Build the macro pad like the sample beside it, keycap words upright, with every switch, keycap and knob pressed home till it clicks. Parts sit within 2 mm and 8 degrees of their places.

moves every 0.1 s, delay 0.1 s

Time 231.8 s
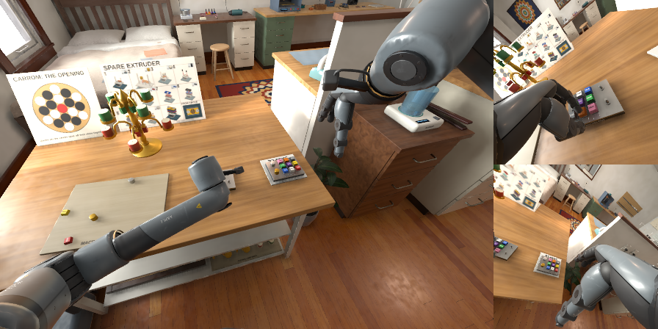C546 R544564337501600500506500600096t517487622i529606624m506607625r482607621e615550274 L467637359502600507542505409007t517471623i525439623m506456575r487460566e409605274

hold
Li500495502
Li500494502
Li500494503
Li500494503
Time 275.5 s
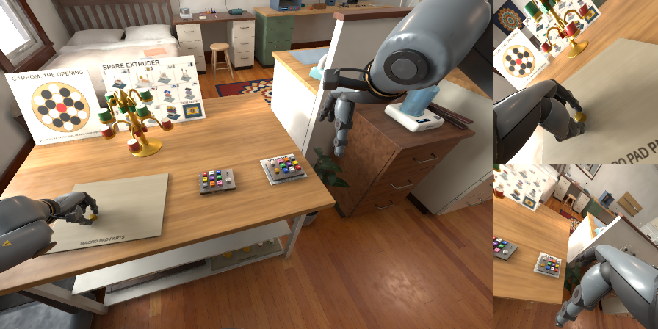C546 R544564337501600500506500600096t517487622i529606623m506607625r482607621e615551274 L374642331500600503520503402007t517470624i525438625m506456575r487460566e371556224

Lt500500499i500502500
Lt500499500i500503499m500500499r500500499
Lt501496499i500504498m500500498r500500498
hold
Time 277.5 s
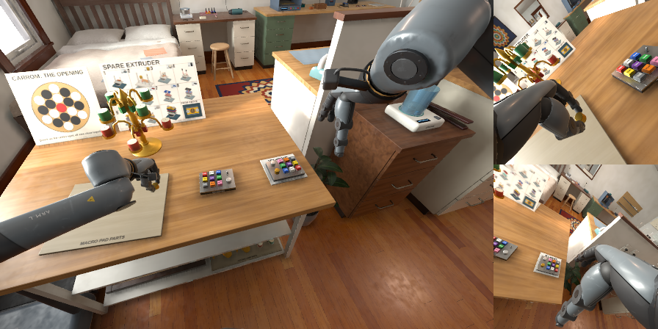C546 R544564337501600500506500600096t517487622i529606623m506607625r482607621e615551274 L427628355500600502506502400006t516470624i525440625m506456572r487460564e376573255

L549497522501504500500
L549498521501503500500
L550498521500503500500
L549499521500504500500
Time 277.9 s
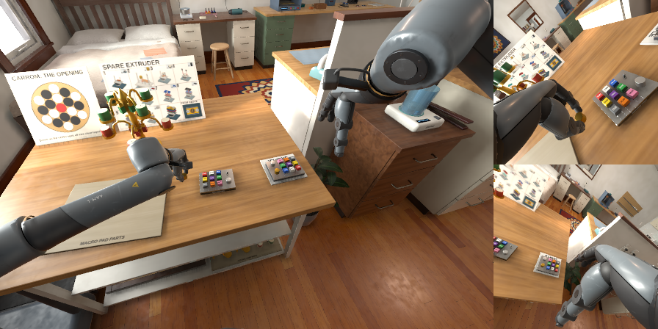C546 R544564337501600500506500600096t517487622i529606623m506607625r482607621e615551274 L449627364500600502501502400006t516470624i525440625m506456572r487460564e388585271

L549501521501504499500
L549503521501503499500
L547504520500503500500e535506530
L539506517500503500500e530503523
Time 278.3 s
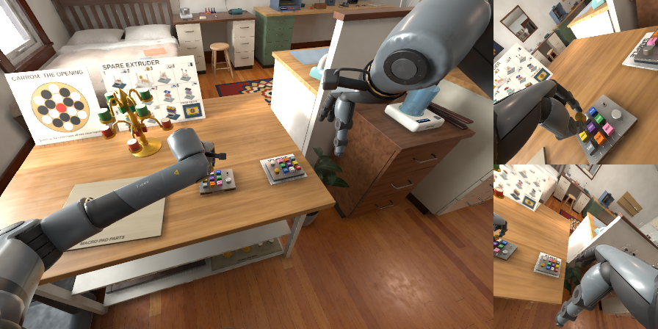C546 R544564337501600500506500600096t517487622i529606624m506607625r482607621e615551274 L470628374500600502496502400006t516470624i525440625m506456572r487460564e403590286

L529509512e523504514
L515512506501501499500
L504510502
L499506499
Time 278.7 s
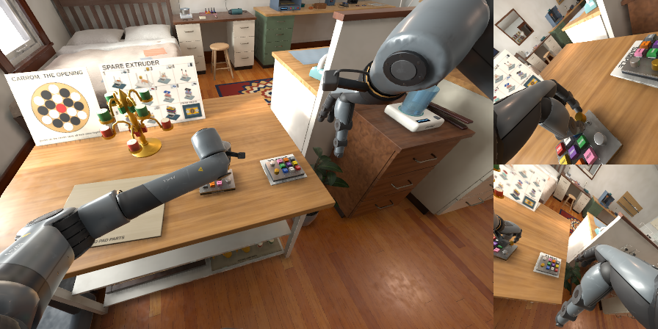C546 R544565337501600500506500600096t517487622i529606623m506607625r482607621e615551273 L478633378501600503494503400006t516470624i525440625m506456572r487460564e409591289

L499502499
hold
hold
hold
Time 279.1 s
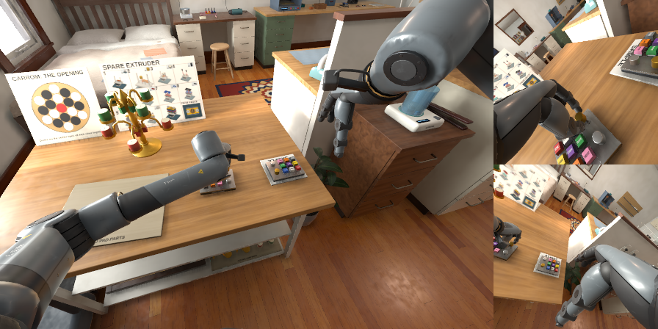C546 R544564337501600500506500600096t517487622i529606623m506607625r482607621e615551273 L478633377501600503494503400006t516470624i525440625m506456572r487460564e409592289

L499500500
hold
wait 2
L501502500501500501500
L501504499503500501500
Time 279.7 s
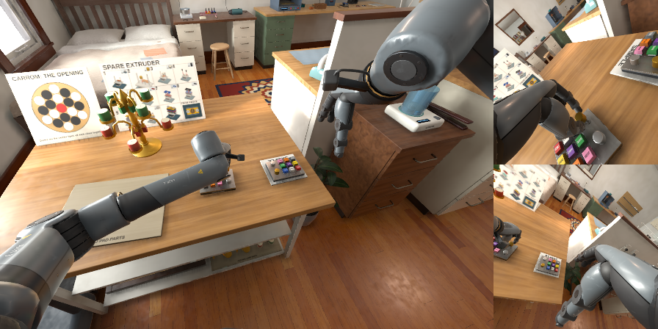C546 R544564337501600500506500600096t517487622i529606623m506607625r482607621e615551274 L478634377501600503494503400006t516470624i525440625m506456572r487460564e410592289

L501506499
L500506499
L500508500
L500509500
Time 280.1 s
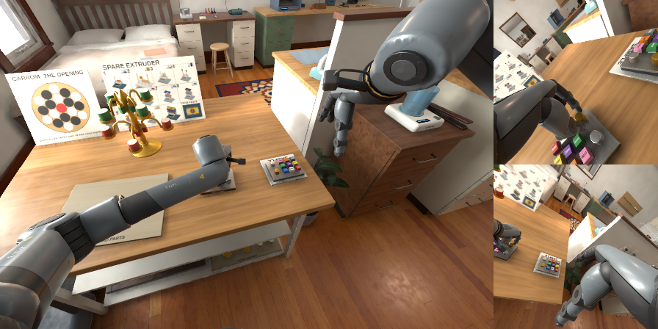C546 R544564337501600500506500600096t517487622i529606623m506607625r482607621e615551274 L478636377500600505494505400006t516470624i525440625m506456572r487460564e410593288

hold
hold
hold
hold
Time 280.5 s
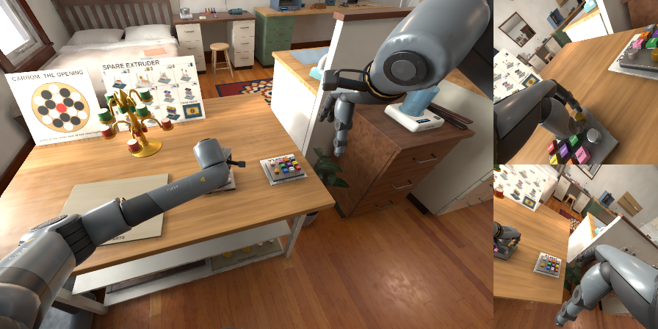C546 R544564337501600500506500600096t517487622i529606623m506607625r482607621e615551273 L478638377500600505494505400006t516470624i525440625m506456572r487460564e410594288

L500500500
hold
hold
Li500502499r500500499
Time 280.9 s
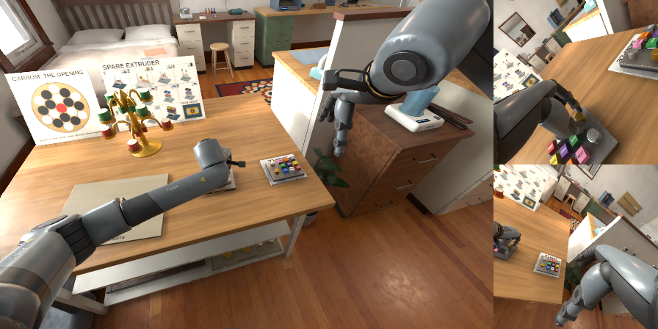C546 R544564337501600500506500600096t517487622i529606623m506607625r482607621e615551274 L478638377500600505494505400006t516470624i525440625m506456572r487460564e410594288

Lt500499500i500501500r500500499
Lt500501500i500499500r500500501
L500499500t500502500i500499500r500500501
L500496500t500502500i500498500
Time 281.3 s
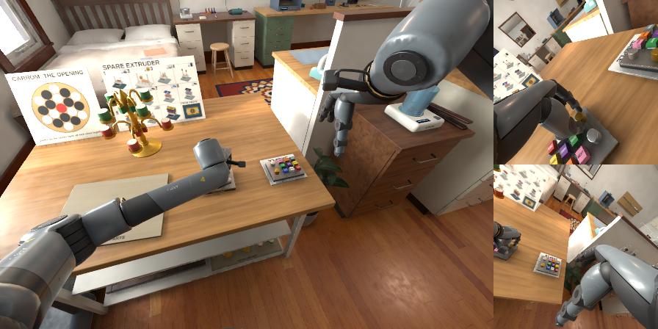C546 R544564337501600500506500600096t517487622i529606623m506607625r482607621e615551274 L478638377500600505494505400007t516471624i525439625m506456572r487460564e410594288

L500492499t500503500i500497500
L499490497499500500500t500504500i500496500
L498491494498500500500t500502500m500500502r500500501
L496495490496500499500i500498500
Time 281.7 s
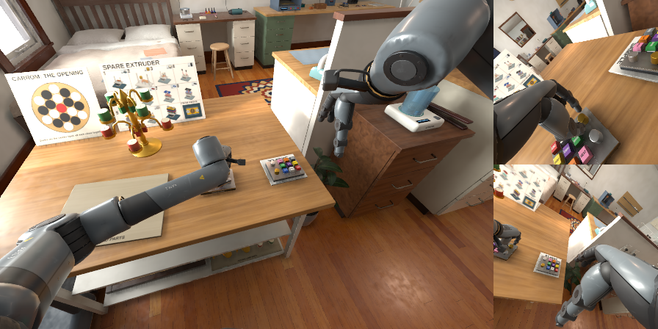C546 R544564337501600500506500600096t517487622i529606623m506607625r482607621e615551274 L478635376500600505494505400013t516475624i525435625m506456572r487460565e409593288

L495500488496500498500m500500502r500500502
L497506492497500499500t501499500
L499511497m500500501
L500514499
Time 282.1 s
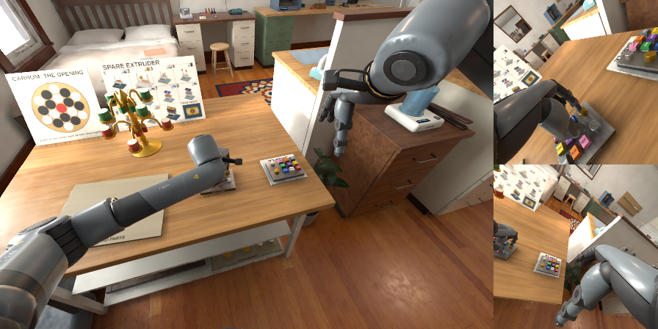C546 R544564337501600500506500600096t517487622i529606623m506607625r482607621e615551274 L477635373502600500494501400013t517475624i525434625m506456574r487460567e407593286

L500518498
L500519498i500498501
Li500497501
Li500496502
